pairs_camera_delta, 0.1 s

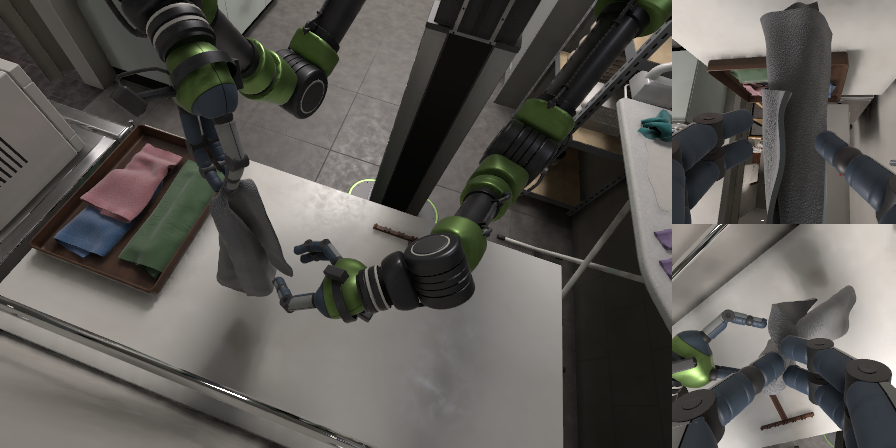R -141 -59 418, 2 78 62, -72 -42 55, 0, tips 0 -9 146, 12 6 147, -12 6 147. L -70 74 535, -72 -15 68, -57 69 -45, 43, tips 0 31 145, 12 -30 146, -12 -29 146. Base. Camera 1628, 9 -48 -87

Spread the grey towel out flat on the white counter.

R: position x=+0 y=+0 z=+0 thumb thumb_x=+0 thumb_y=+17 thumb_z=-8 index index_x=+0 index_y=-13 index_z=-6 middle middle_x=+0 middle_y=-12 middle_z=-5 | L: position x=-12 y=-2 z=+12 rotation rx=-0.1 ry=-0.1 rz=-0.1 grip=+1 thumb thumb_x=+0 thumb_y=+1 thumb_z=+0 index index_x=+0 index_y=+0 index_z=+0 middle middle_x=+0 middle_y=+0 middle_z=+0 | base forward=+0 left=+0 turn_left=+0.0
